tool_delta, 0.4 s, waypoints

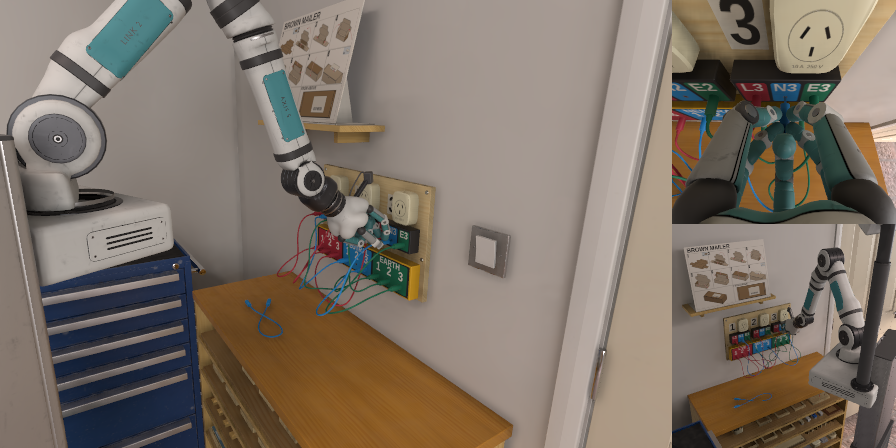R 100 290 939, 65 63 43, -10 63 -77, 17, tips 0 -18 147, 17 -5 147, 5 9 145, 12 -17 93, -9 -1 144. Camera 593, 0 26 97, 100 -2 0

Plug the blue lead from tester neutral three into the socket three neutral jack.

R503497502500500500485t500500500i500500500m493495495r500500500l508505495
